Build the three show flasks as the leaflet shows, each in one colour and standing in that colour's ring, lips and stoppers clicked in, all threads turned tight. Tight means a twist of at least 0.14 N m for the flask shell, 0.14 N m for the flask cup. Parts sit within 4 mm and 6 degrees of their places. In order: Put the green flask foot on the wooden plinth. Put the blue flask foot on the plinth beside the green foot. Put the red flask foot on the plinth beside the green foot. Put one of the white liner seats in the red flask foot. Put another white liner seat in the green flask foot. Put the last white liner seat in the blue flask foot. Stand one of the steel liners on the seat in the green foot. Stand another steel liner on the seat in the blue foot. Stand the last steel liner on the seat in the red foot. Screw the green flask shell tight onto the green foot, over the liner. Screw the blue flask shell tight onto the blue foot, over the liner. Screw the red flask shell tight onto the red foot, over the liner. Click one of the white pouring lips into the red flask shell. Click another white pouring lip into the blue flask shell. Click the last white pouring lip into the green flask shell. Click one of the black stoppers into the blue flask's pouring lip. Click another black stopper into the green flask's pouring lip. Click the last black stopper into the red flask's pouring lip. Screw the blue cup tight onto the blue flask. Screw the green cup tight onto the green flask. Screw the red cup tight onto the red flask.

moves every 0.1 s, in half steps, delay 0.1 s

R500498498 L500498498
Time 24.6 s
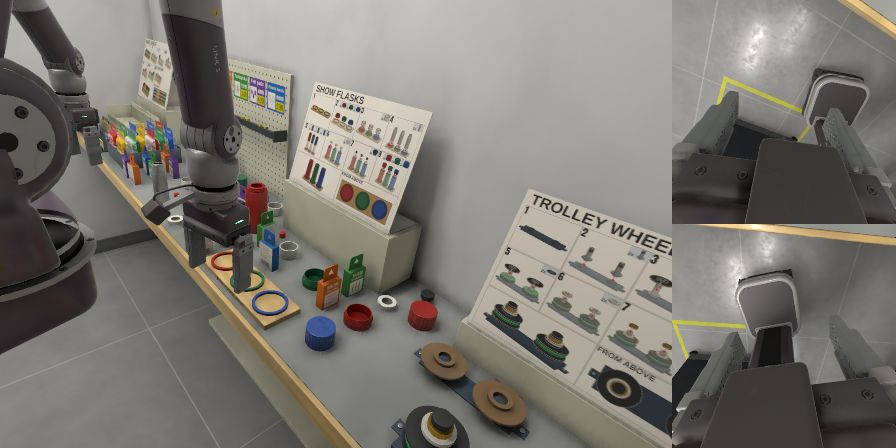C527 R465592375500600501584500446094e456468356 L349588481500600500584500446094e353481432

R500504498 L500504498
R502520498e502520502 L500516496e500520500
R502534496e500536498 L502532496e500536498
R500540496e498542496 L502540496e502544498
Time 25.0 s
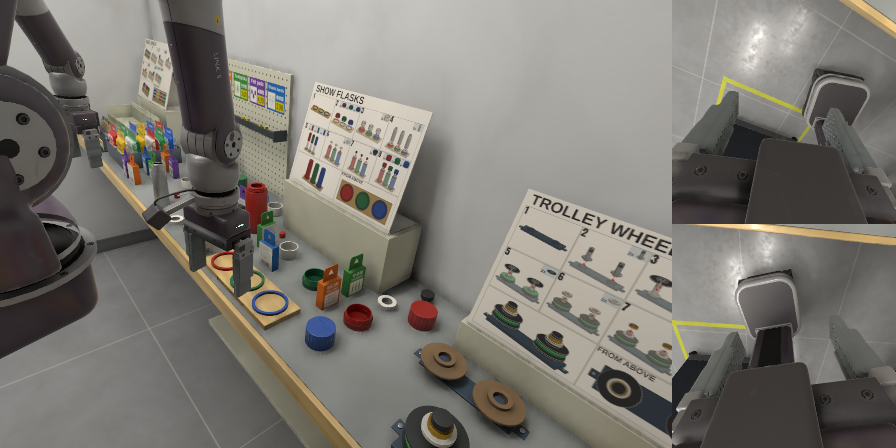C527 R465595375500600500584500446094e457470357 L349591481500600500584500446094e353483432

R500534498e498536498 L502534498e500538500
R500522498e500524500 L500518498e500522500
hold
hold
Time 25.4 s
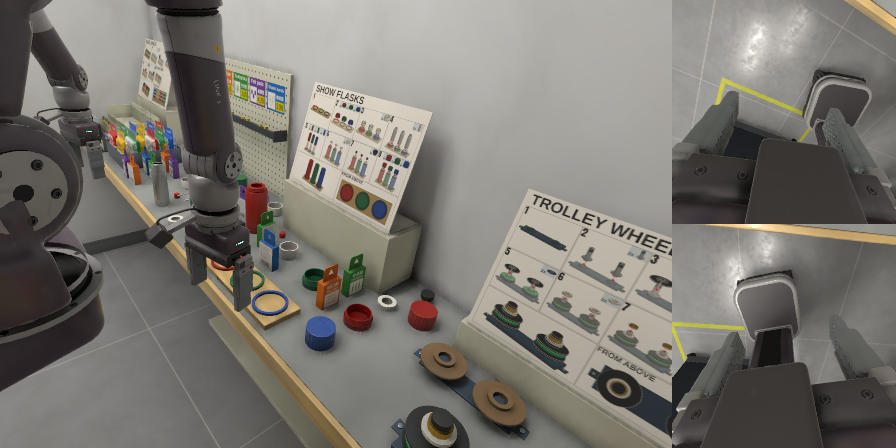C527 R465602375500600500584500446094e456477356 L349597481500600500584500446094e353490432

hold
hold
hold
B503502498
B510507494
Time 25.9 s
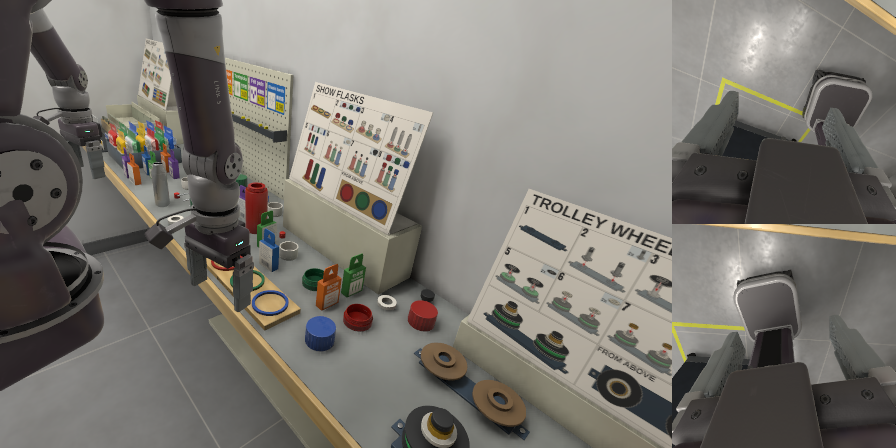C527 R465602375500600501584500446094e456477356 L349597481500600500584500446094e353490432

B519514488
B529520481
B538526476
B545531472
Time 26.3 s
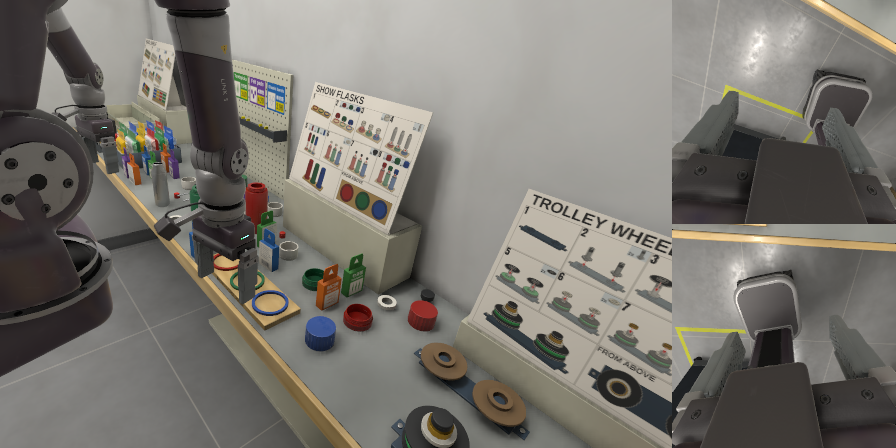C527 R466601382501600501582500443094e457478363 L355597493500600501582500442094e356490442

B551534468
B555536465
B557538464
B556538465
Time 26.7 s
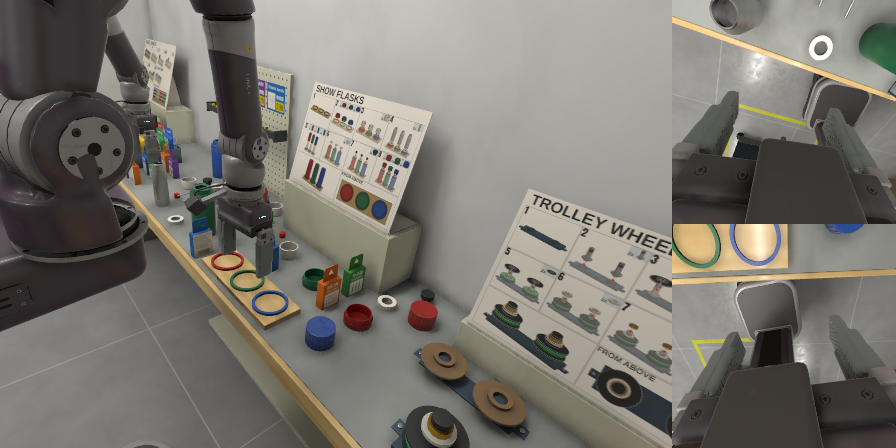C527 R471602402501600501576500435094e460478381 L371597522500600500576500435094e367490470

B554536466
B549533469
B543529473
B535524477
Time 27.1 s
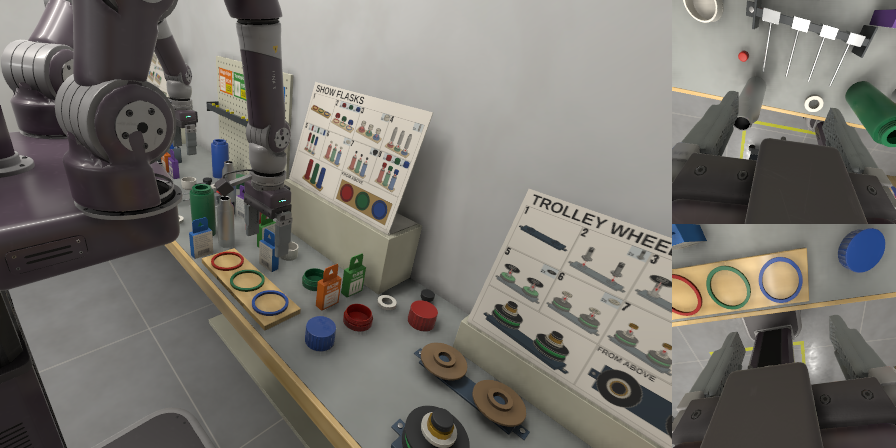C527 R478602420501600500570500428094e465477401 L390598550500600500569500428094e381490498

B527518482
B517512489
B508506495
hold
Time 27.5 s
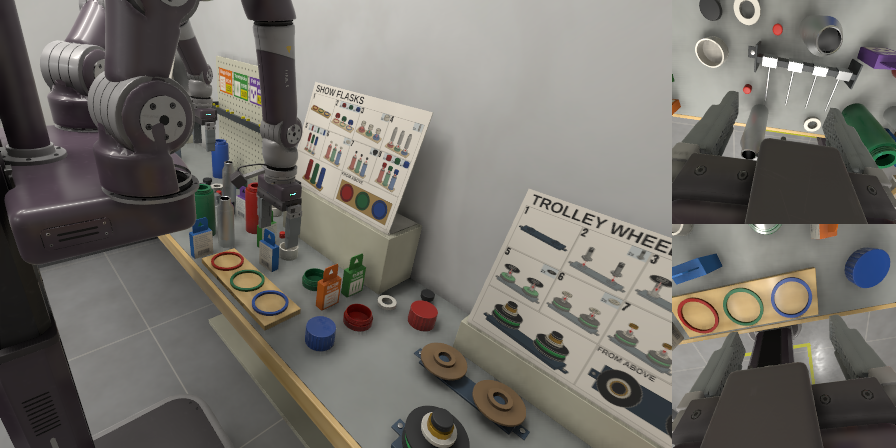C527 R482602428500600500566500425094e468477411 L399597562500600500566500425094e389490513

hold
hold
hold
L502502502
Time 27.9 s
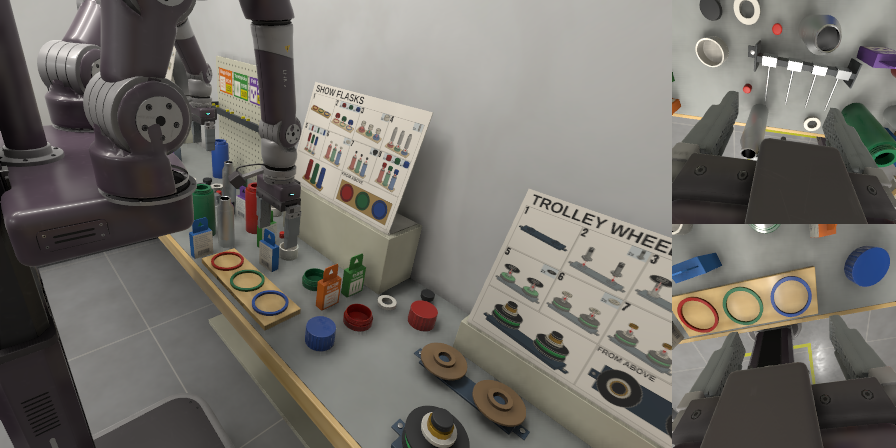C527 R481601427501600501566500425094e468477412 L399597561500600500566500425094e390490514

hold
hold
hold
hold
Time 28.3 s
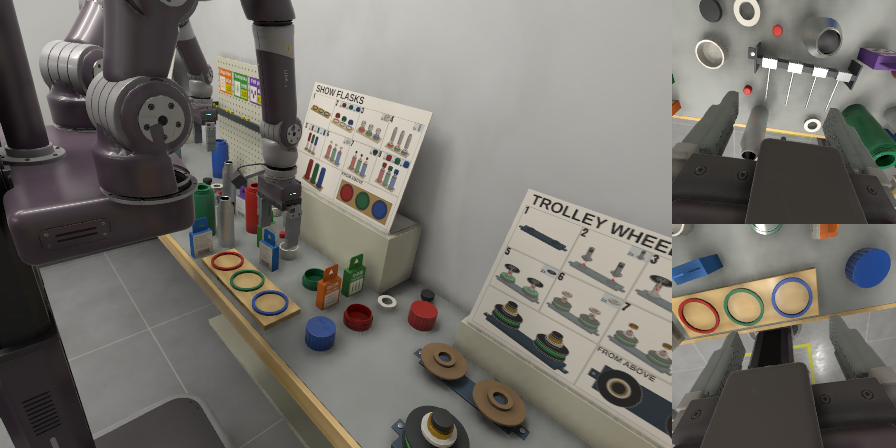C527 R481602428501600500566500425094e468477412 L399597562500600500566500425094e390490514

hold
R519514517500490500489
R538530536500478500500
R555546551500470500500
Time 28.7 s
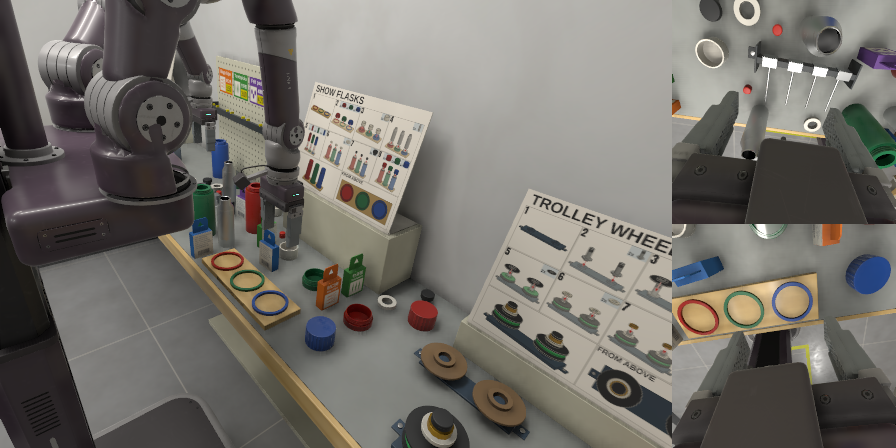C527 R484604430501600500570500429083e470479413 L399597562500600500566500425094e390490514

R565554558500464500500
R567562560502462500500
R565566558502464500500
R555574551502468500500
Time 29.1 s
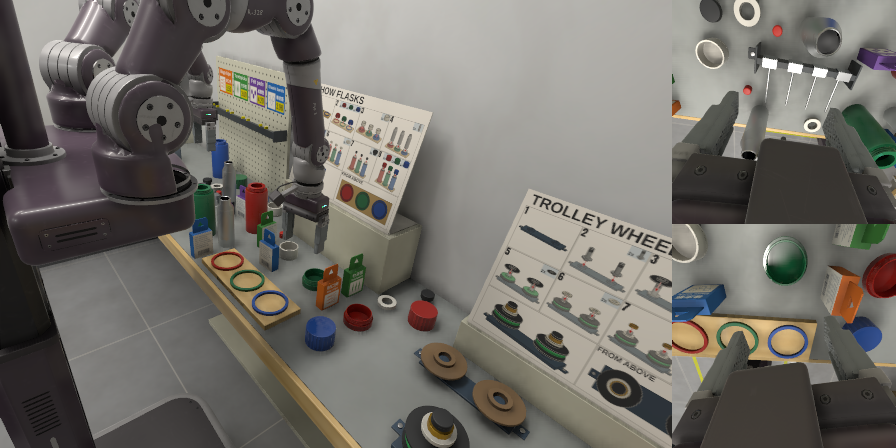C527 R497616443500600500586500448083e479492422 L399597562500600500566500425094e390490514

R544580540502474500500
R527576523502484498500
R515560511502492498500
R504534502
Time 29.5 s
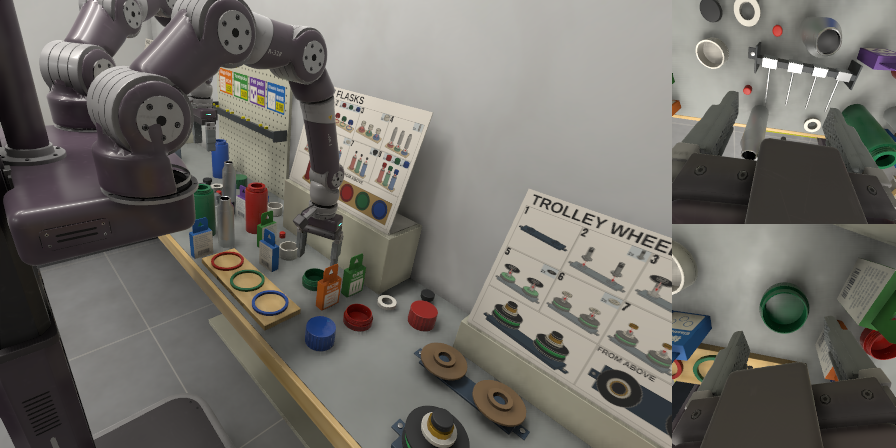C527 R505632450499600499593501463083e486509428 L399597562500600500566500425094e390490514

hold
hold
hold
hold
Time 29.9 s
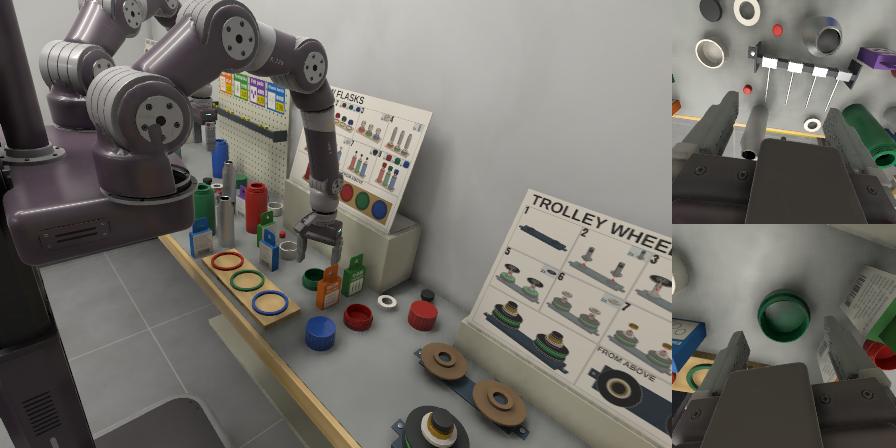C527 R505634451500600500593500463083e486513429 L399597562500600500566500425094e390490514

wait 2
R500496496
hold
R500498498
hold
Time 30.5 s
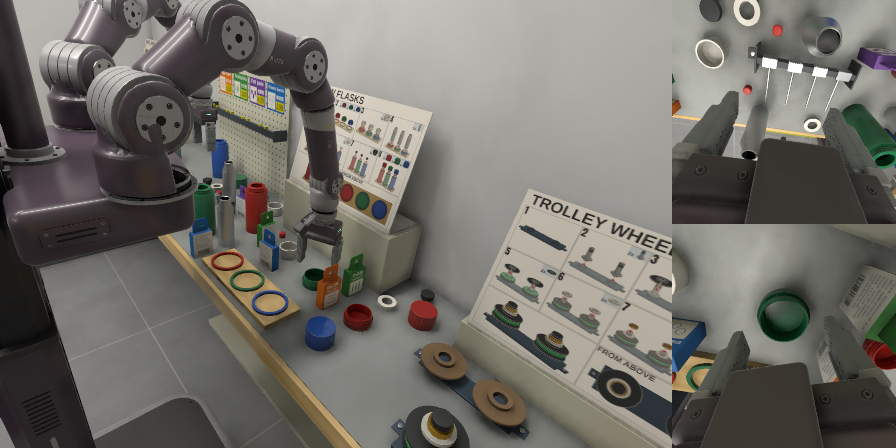C527 R505634451500600500593500463083e486513429 L399597562500600500566500425094e390490514

hold
R500520496
R500540496
R498544496
R500536498
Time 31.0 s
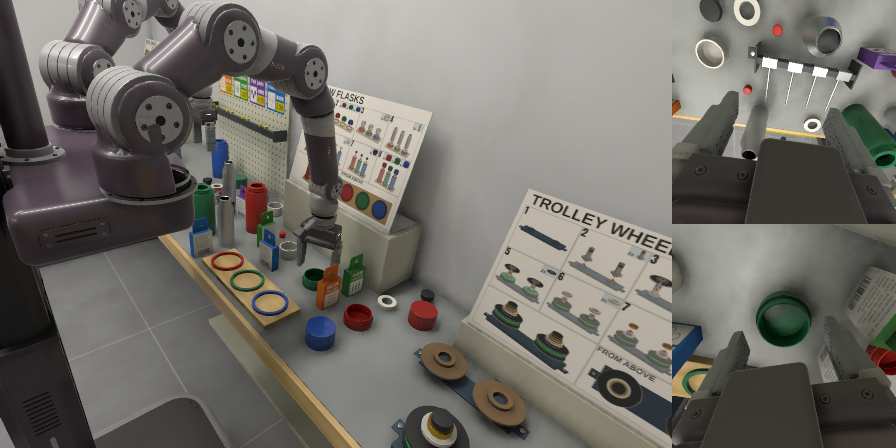C527 R505638451499600500593500463083e487517430 L399597562500600500566500425094e390490514

R500522496
hold
hold
hold
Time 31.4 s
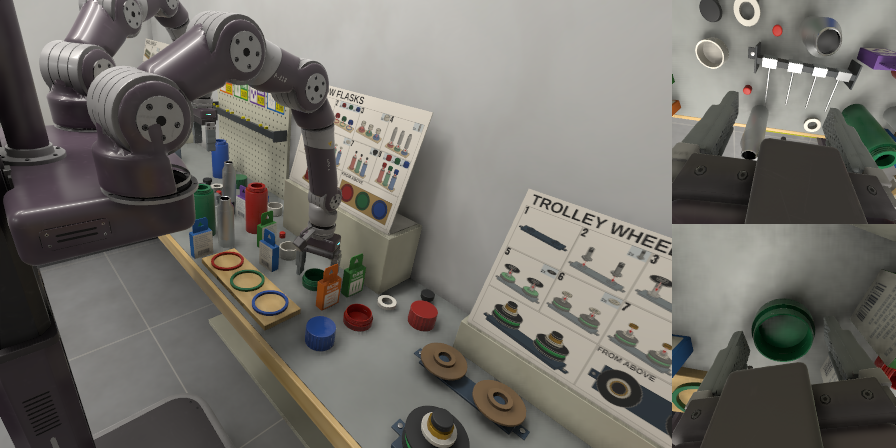C527 R505644450500600500593500463083e488522430 L399597562500600500566500425094e390490514

hold
R500498498500500500473
hold
hold
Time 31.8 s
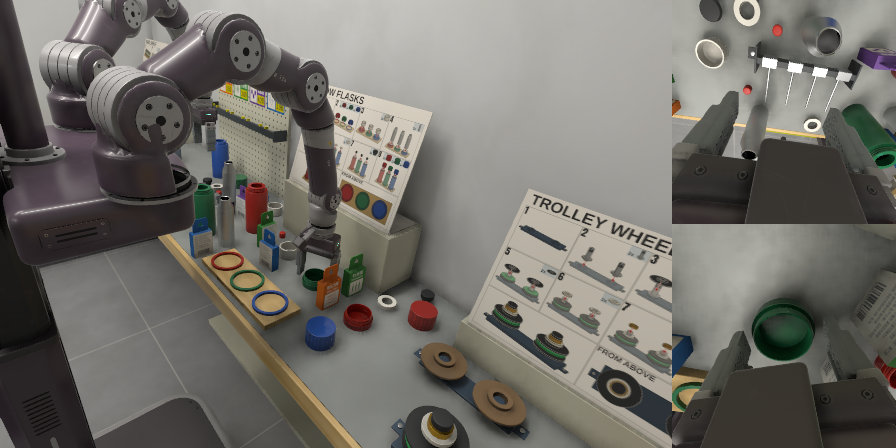C527 R505644450500600500593500463065e488522430 L399597562500600500566500425094e390490514

hold
R498496498
R492476496500502500494
R480456493500506500500
R457444488500514500500
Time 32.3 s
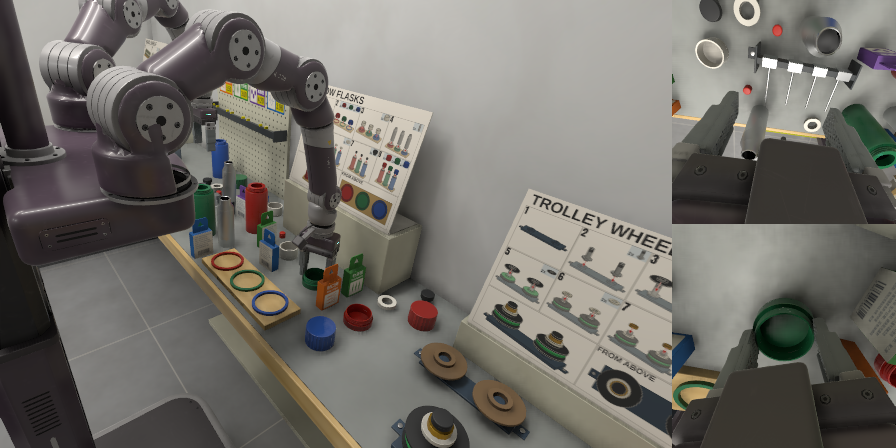C527 R505642450500600500593500463062e487520430 L399597562500600500566500425094e390490514

R437442483500520500500
R423446478500524500500
R413452477500528500500
R406460475498530502500
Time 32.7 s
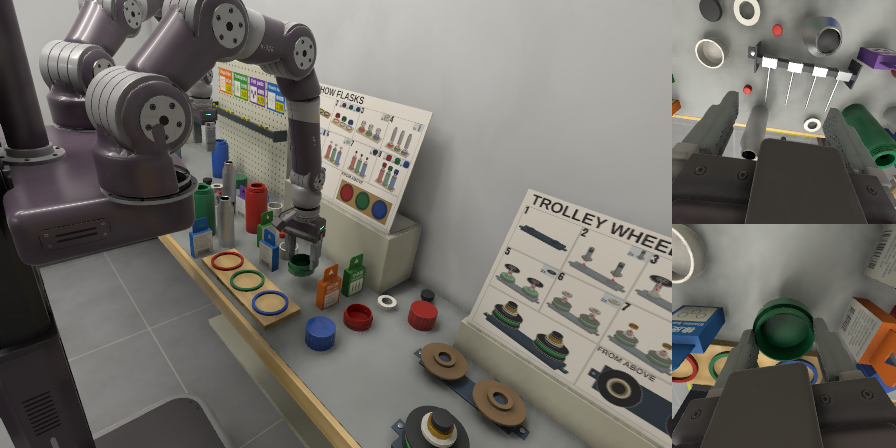C527 R493630448501600501587500451062e479507430 L399597562500600500566500425094e390490514

R406468475498532502500
R408484475498530502500
R415500477500528502500e442496503 Le500502502
R431510480500522500500e452508509
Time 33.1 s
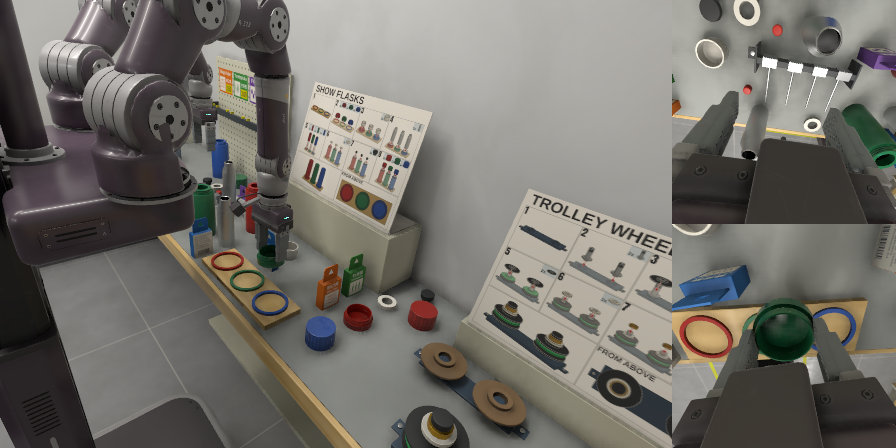C527 R474624444501600500574500433062e467498431 L399597562500600500566500425094e390490514

R451514485500516500500e469510524 Le500498502
R476508493500510500500e485508521 Le500500500
R492504496
hold
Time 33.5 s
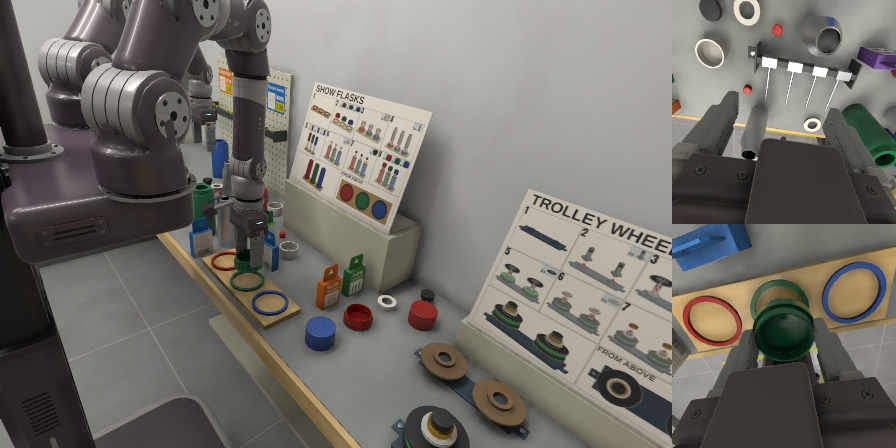C527 R462627441501600500565500424062e460500435 L399597562500600500566500425094e390490514

hold
R496520500
R494544502e504544530 Le500502500
R496554502
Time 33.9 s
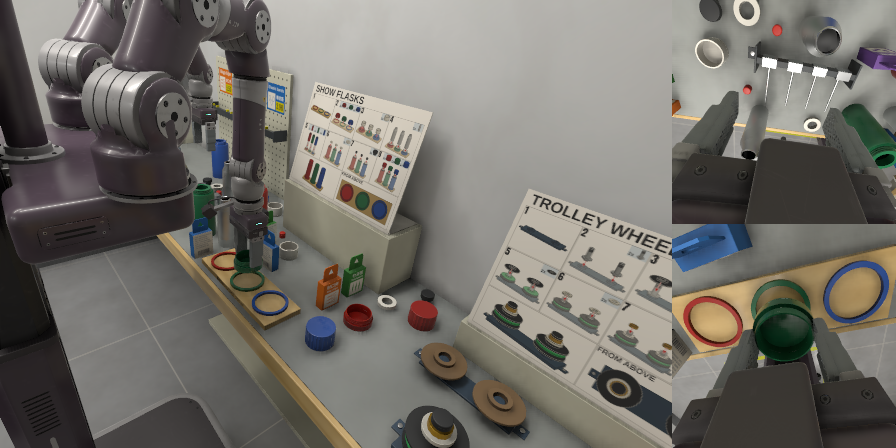C527 R462628441500600500565500424062e460501435 L399597562500600500566500425094e390490514

R500550500
R500538498
R500526496500500500500
R500512496
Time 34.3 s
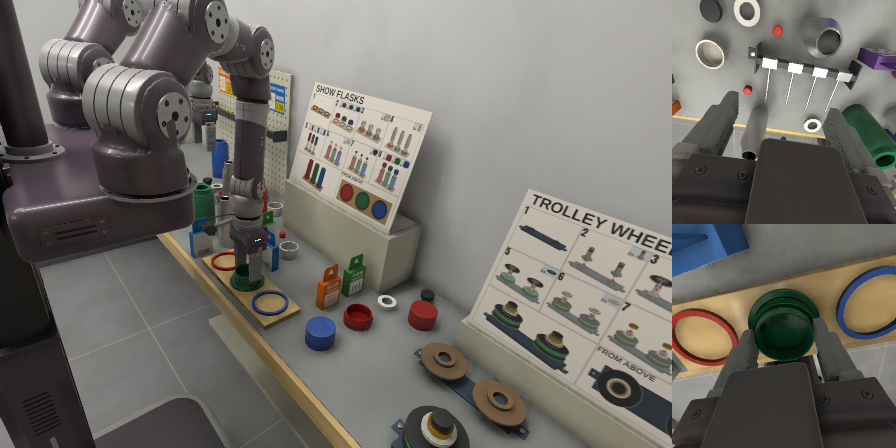C527 R462639442500600500565500424062e461512440 L399597562500600500566500425094e390490514

hold
hold
hold
R500498498
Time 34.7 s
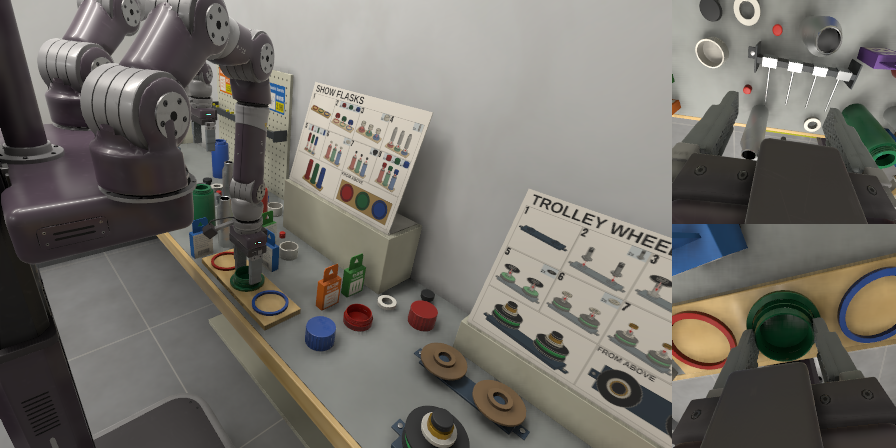C527 R462640442500600500565500424062e462513440 L399597562500600500566500425094e390490514

hold
hold
hold
R500500498500500500515 L500498496500500500489
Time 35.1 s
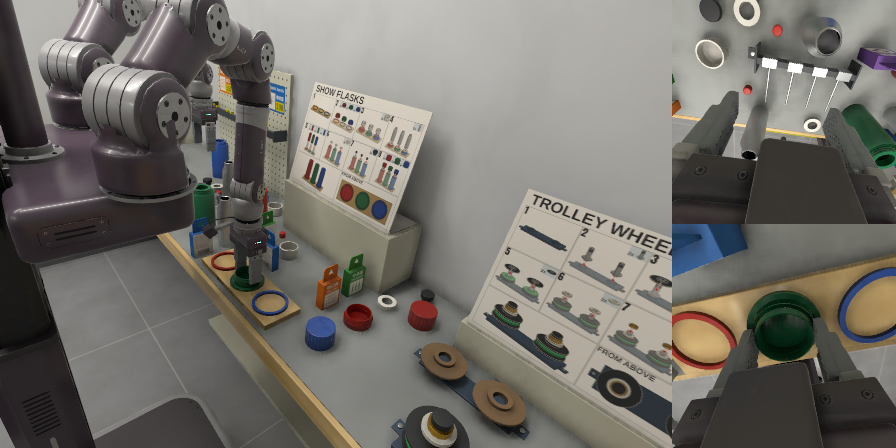C527 R462640442500600500565500424062e461513440 L399597562500600500566500425094e390490514

hold
hold
L500496498
R500496496
R503480490 L520500501502500498500
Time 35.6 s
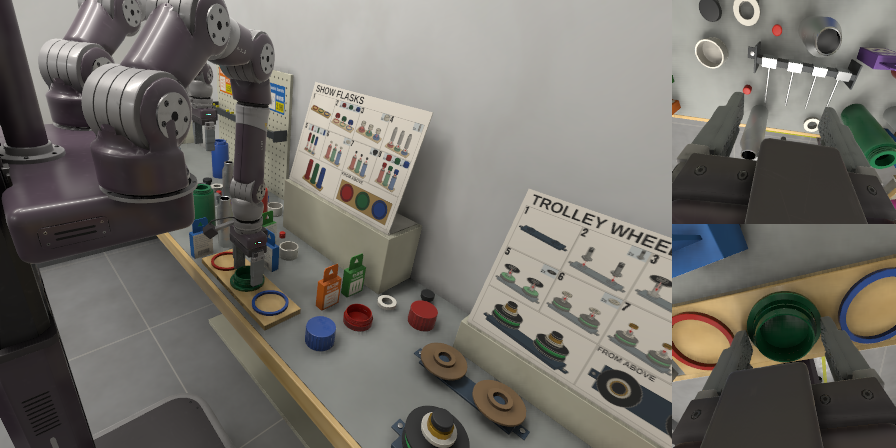C527 R462640442500600500565500424077e461513440 L399597562500600500566500425083e390490514

R511458481 L548504505506502494500
R526452461 L577510510508502492500
R541458436 L593514515509502489500
R554472417 L603520514511500489500
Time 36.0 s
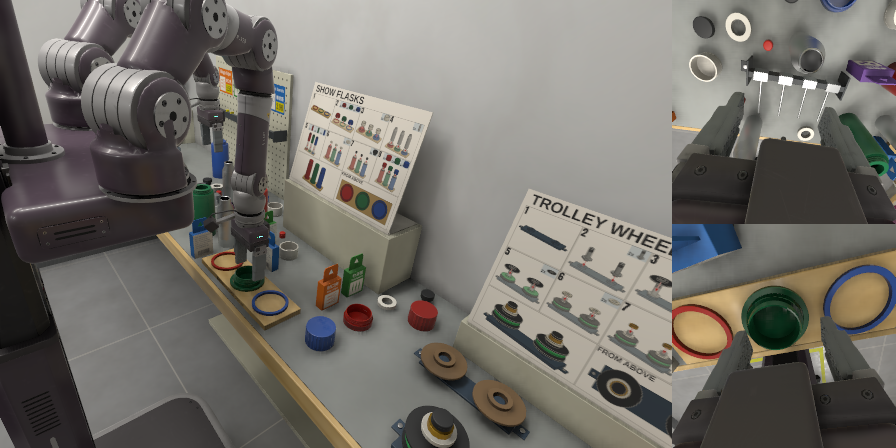C527 R464633438500600500565500424077e464506437 L408599564503600503565500424083e394492514

R561484407 L603524516511500487500
R563492402 L591536513509500489500
R563494400 L577548512507498490500
R565496400500500498500 L559562509508498492500
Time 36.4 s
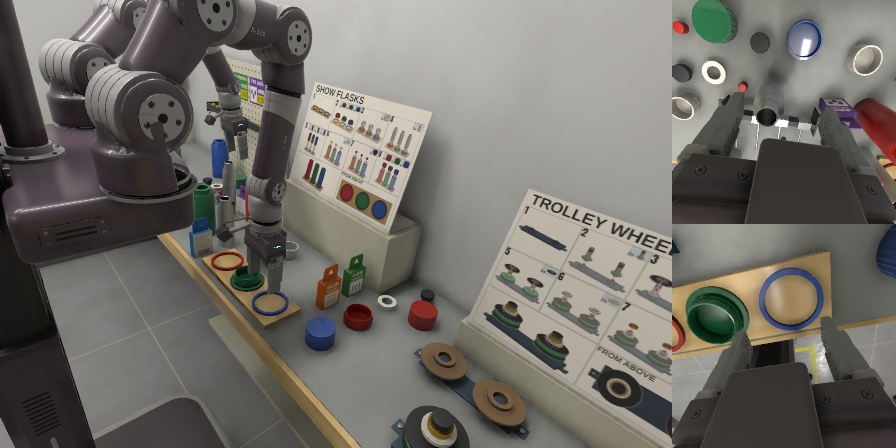C527 R477629420499600500565501424077e481503423 L429605567510599509565500424083e404500515

R565496400 L542572506506500494500
R565498402 L528582502504500496500
R565498402 L520592503504500496500
R565500402 L512582501
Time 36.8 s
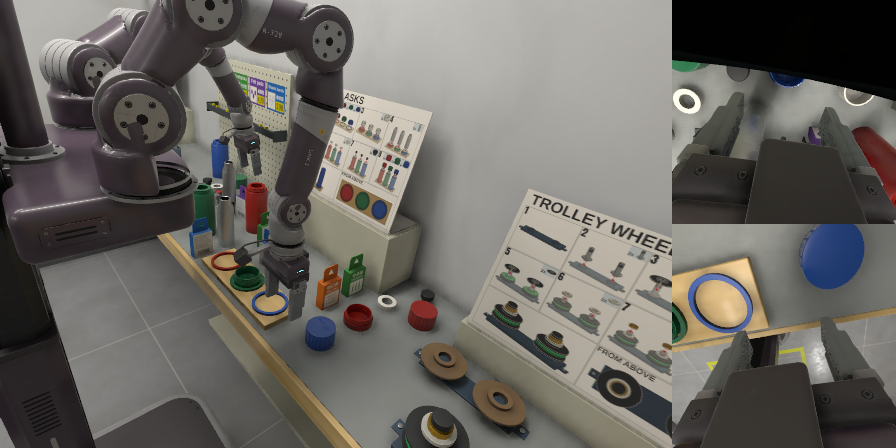C527 R491629399500600501565501424077e497502400 L439620569514598512566500425083e409514517

R565500402498500500500 L506562500
R567498402 L500534498
R567498402 L498514498502498498500
R567500404
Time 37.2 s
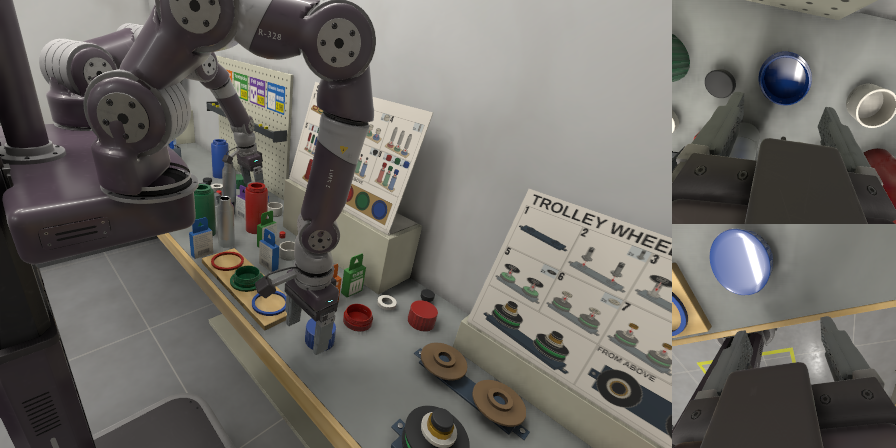C527 R505629378499600501565501424077e503502377 L441633569515598513566500425083e411527518

R565500404
R567500404500500498500
R569498404
R558498417 L498498498
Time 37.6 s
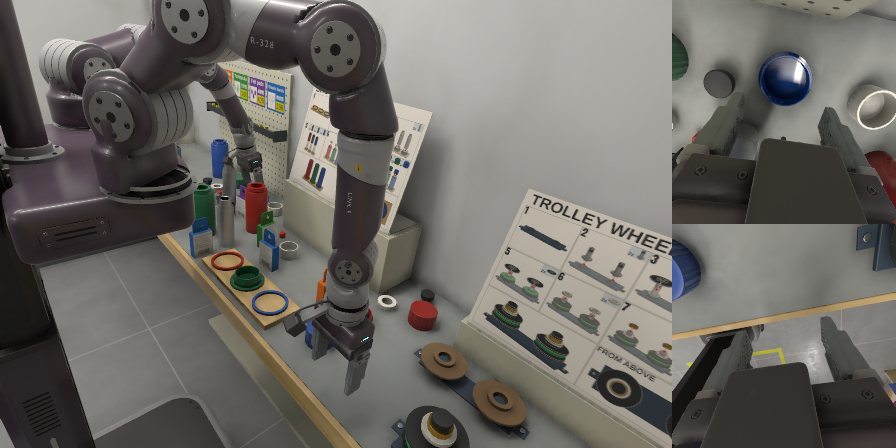C527 R518629358499600500566501424077e505503361 L441634569516598514566500425083e411527518

R542500434
R524500461
R509498483
hold
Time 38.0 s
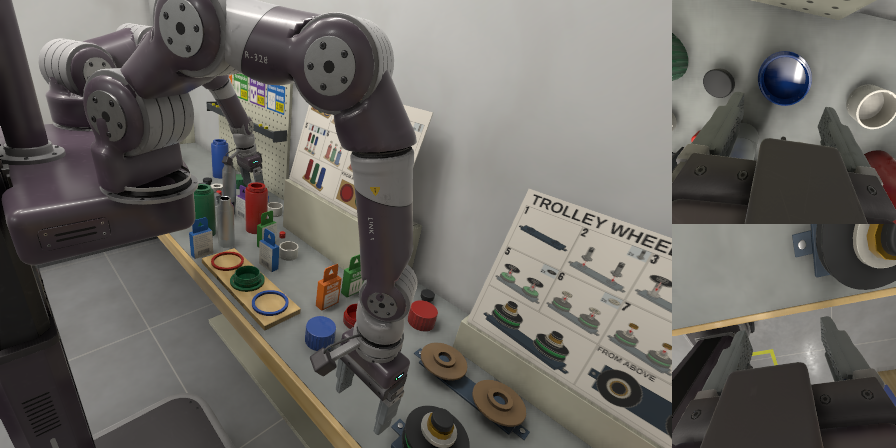C527 R528629345500600500566501425077e505506353 L441633569516598514566500425083e411527518

hold
hold
hold
hold
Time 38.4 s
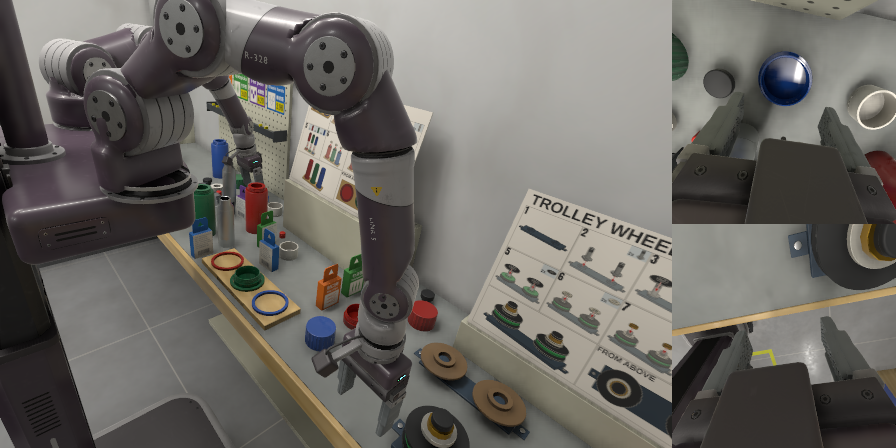C527 R528629344500600500566500425077e505506353 L441634569516598514566500425083e411527518

R496498500 L496496498
hold
hold
hold
L513516513500502500500
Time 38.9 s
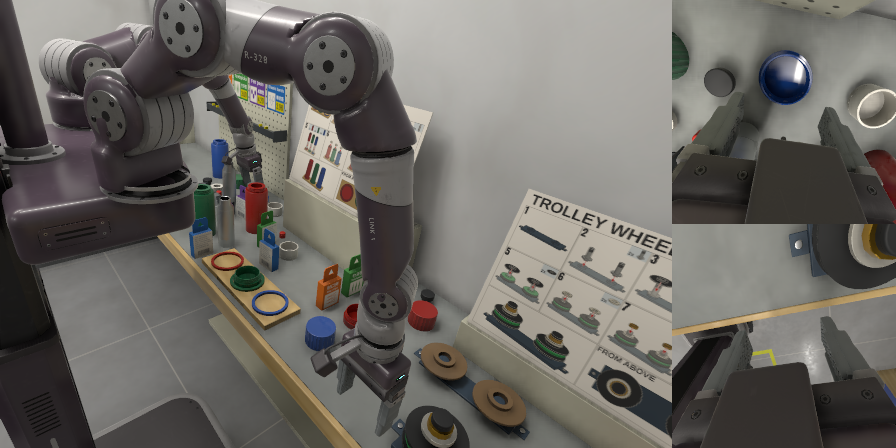C527 R528629344500600500566500425077e505506353 L440633569516598514566500425083e411526518

L525536525
L523546523
L515544515
L506528508
